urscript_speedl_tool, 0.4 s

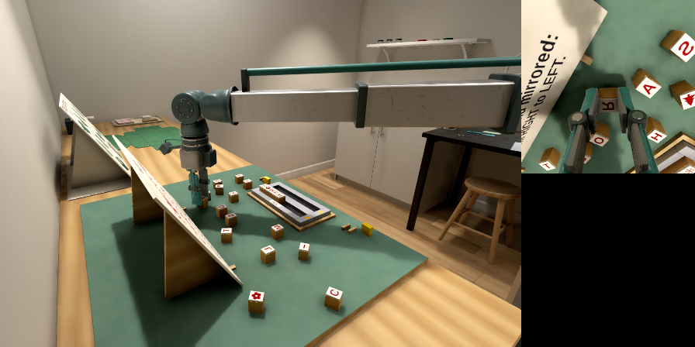R -157 322 634, 0 100 0, 35 1 94, 21. Base. Camera 370, 0 38 93, 100 1 0

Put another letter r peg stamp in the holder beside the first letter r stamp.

speedl(in_tool([-0.146, 0.031, -0.087, -0.01, -0.01, -1.66]), a=5)
rq_move(223)
set_base([0.000, 0.000, 0.000])
